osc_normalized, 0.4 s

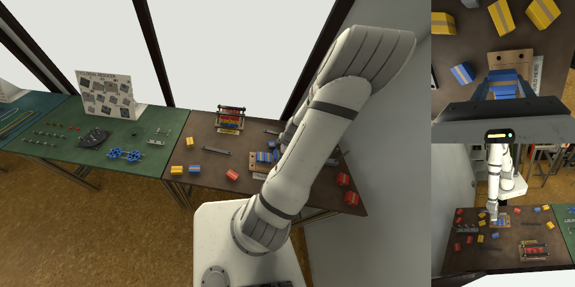R 392 -233 85, 0 0 -100, -96 27 0, 59. Base. Camera -2 143 741, 61 -5 -79, -9 -100 0

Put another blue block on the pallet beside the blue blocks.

[-0.008, 0.001, -0.149, 0.000, 0.000, 0.000, 0.08, 0.000, 0.000, 0.000]
